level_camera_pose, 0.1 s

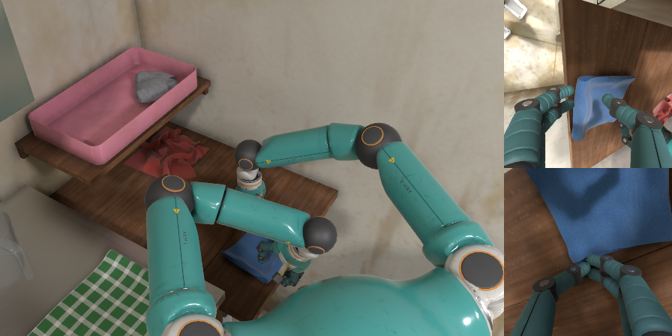R 9 1010 870, 1 100 -1, -79 0 -61, 0, tips 0 -5 143, 12 7 146, -12 6 145. L 64 982 710, -34 89 31, -76 -45 46, 40, tips 0 29 146, 12 -28 146, -12 -28 146. Base. Camera 1848, 1 68 73, 100 -2 0
R502752468501600499421500439000t500500500i500500500m500500500 L516746427466589531424455546040t500500500i500500500m500500500 B500500500

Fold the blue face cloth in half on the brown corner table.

R503749468500600499422500438034t500476502i500522501m500522501 Lm500501500
